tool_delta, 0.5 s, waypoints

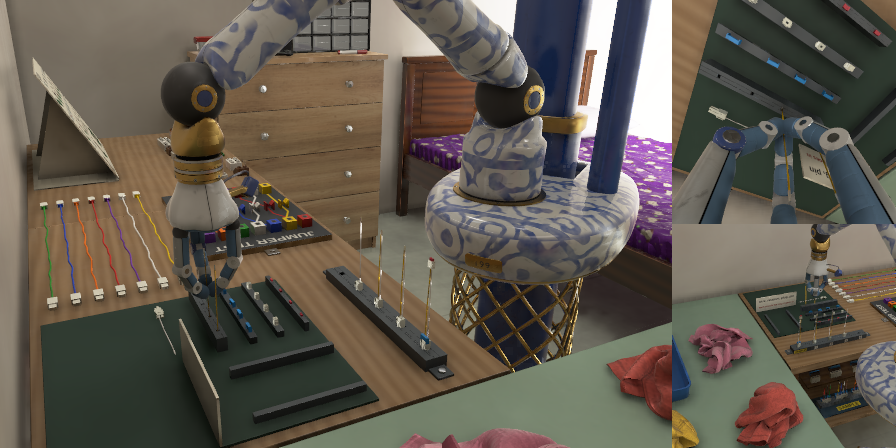R -167 361 715, 0 100 0, 44 0 -90, 0, tips 0 -7 147, 5 3 146, -7 4 146. Camera 430, 0 36 93, 100 -1 0

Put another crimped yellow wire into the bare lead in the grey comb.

R500499480500500500500t500502499i497498498m503498498
